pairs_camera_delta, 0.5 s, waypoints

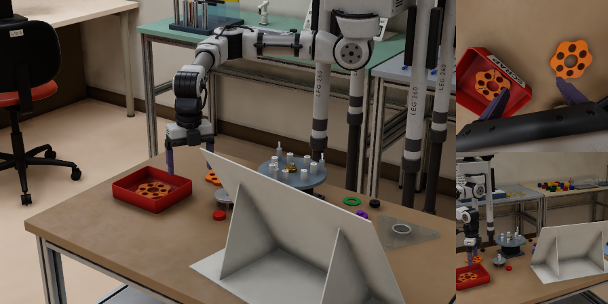R -98 39 1778, 1 92 40, 93 -15 32, 94. Base. Camera 1591, -1 -92 -40

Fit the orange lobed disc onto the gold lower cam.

position x=+87 y=+0 z=+43 rotation rx=+0.0 ry=-22.5 rz=-10.4 | base forward=+0 left=+0 turn_left=+0.0
